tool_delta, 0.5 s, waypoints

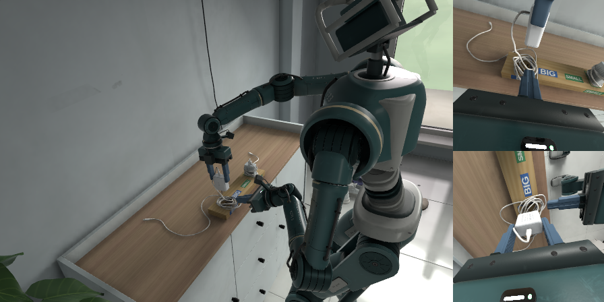R -78 667 963, 9 99 -7, 85 -11 -52, 53. L -9 746 928, -78 41 48, 53 0 85, 0. Base. Camera 809, -4 50 86, 100 8 0

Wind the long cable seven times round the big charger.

R501505463504500500492 L500500500499500500501 B500500500
